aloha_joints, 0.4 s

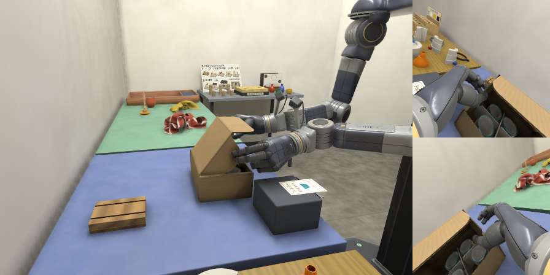R joints 14 13 -43 81 -65 -44 147, 624 -114 123, 86 35 -37, 43 -88 17, 39, tips 15 21 125, 24 76 126, 7 73 126, -10 40 60, -22 39 54. L joints 22 27 -70 76 -55 -56 157, 639 72 125, 85 -40 -35, -48 -86 -17, 1, tips 16 -35 124, 25 -53 126, 6 -49 125, -10 -43 56, -22 -41 51. Torso joints 580. Base. Camera 832 635 374, -18 -93 -32, -98 19 -1
[0.386, 0.476, -1.230, 1.318, -0.957, -0.969, 2.748, 0.01, 0.016, -0.035, 0.124, 0.025, -0.053, 0.126, 0.006, -0.049, 0.125, -0.010, -0.043, 0.056, -0.022, -0.041, 0.051, 0.242, 0.229, -0.747, 1.410, -1.132, -0.773, 2.562, 0.41, 0.015, 0.021, 0.125, 0.024, 0.076, 0.126, 0.007, 0.073, 0.126, -0.010, 0.040, 0.060, -0.022, 0.039, 0.054, 0.580, 0.000, 0.000, 0.000]

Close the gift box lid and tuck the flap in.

[0.386, 0.477, -1.232, 1.311, -0.944, -0.962, 2.736, 0.00, 0.013, -0.051, 0.118, 0.021, -0.042, 0.122, 0.006, -0.046, 0.123, -0.010, -0.043, 0.055, -0.022, -0.041, 0.051, 0.339, 0.137, -0.725, 1.590, -0.904, -0.663, 2.211, 0.69, 0.015, 0.006, 0.125, 0.024, 0.087, 0.125, 0.007, 0.087, 0.126, -0.010, 0.040, 0.064, -0.022, 0.039, 0.058, 0.580, 0.000, 0.000, 0.000]
